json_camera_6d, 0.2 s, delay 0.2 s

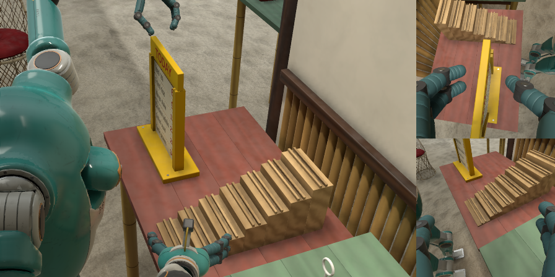R -37 201 986, 5 -15 99, 100 9 -4, 126, tips 0 -75 146, 12 74 147, -12 74 147. L -127 -307 1379, 30 95 10, -89 32 -32, 49, tips 0 34 145, 12 -32 146, -12 -33 147. Base. Camera 1022, 5 -81 -59
{"right": {"position": [-0.037, 0.201, 0.986], "rotation": [0.079, -0.985, -0.151, 0.996, 0.086, -0.039], "gripper": 0.126, "thumb": [0.000, -0.075, 0.146], "index": [0.012, 0.074, 0.147], "middle": [-0.012, 0.074, 0.147]}, "left": {"position": [-0.127, -0.307, 1.379], "rotation": [0.334, -0.007, -0.943, -0.893, 0.318, -0.319], "gripper": 0.049, "thumb": [0.000, 0.034, 0.145], "index": [0.012, -0.032, 0.146], "middle": [-0.012, -0.033, 0.147]}, "base": [0.000, 0.000, 0.000]}

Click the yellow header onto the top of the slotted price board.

{"done": true}
